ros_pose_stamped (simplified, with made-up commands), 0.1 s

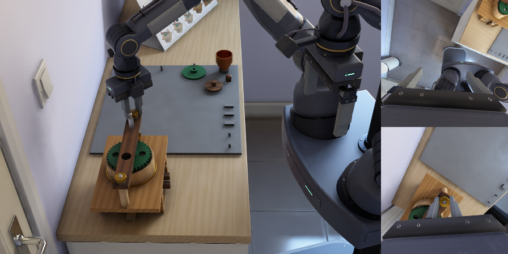R 555 -254 186, -1 -1 -100, -92 -38 1, 24. L 268 220 493, 0 0 -100, 0 -100 0, 110. Base. Camera 653 864 1070, -17 -74 -65, -97 25 -4
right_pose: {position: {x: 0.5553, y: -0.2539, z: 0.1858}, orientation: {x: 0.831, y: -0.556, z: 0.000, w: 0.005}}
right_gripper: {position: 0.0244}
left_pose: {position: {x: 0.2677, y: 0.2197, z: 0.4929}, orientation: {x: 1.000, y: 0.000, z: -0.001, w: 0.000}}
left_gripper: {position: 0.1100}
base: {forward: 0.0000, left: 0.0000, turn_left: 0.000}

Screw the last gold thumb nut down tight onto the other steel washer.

right_pose: {position: {x: 0.5554, y: -0.2540, z: 0.1861}, orientation: {x: 0.757, y: -0.654, z: -0.001, w: 0.005}}
right_gripper: {position: 0.0004}
left_pose: {position: {x: 0.2678, y: 0.2199, z: 0.4928}, orientation: {x: 1.000, y: 0.000, z: 0.000, w: 0.000}}
base: {forward: -0.0001, left: 0.0000, turn_left: 0.000}
